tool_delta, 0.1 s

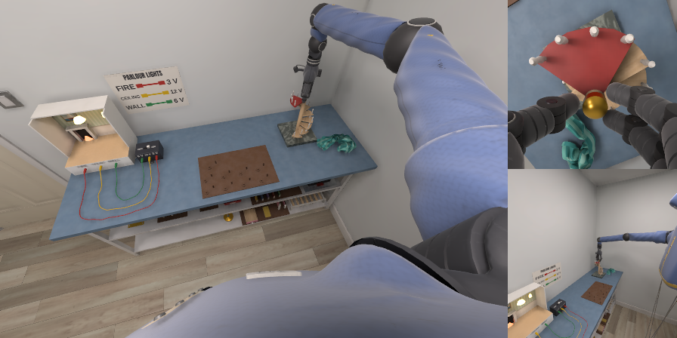R 275 652 942, 0 100 0, 29 0 96, 25, tips 0 -25 177, 15 23 178, -15 22 178. Base. Head -14 54. Camera 934, 0 82 58, 100 0 0

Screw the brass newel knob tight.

R498501499500500448501t500500500i500500500m500500500 B500500500
